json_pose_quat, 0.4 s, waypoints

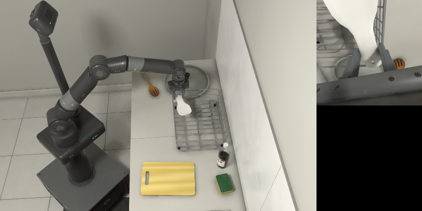R 446 560 166, 0 -1 -100, -54 -84 0, 41. Camera 1271 -373 1630, -46 43 -78, 73 68 -6
{"arm": {"position": [0.446, 0.560, 0.166], "rotation": [0.002, 0.960, -0.281, 0.001], "gripper": 0.041}}

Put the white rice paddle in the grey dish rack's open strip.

{"arm": {"position": [0.464, 0.605, 0.161], "rotation": [0.001, 0.940, -0.342, 0.005], "gripper": 0.032}}
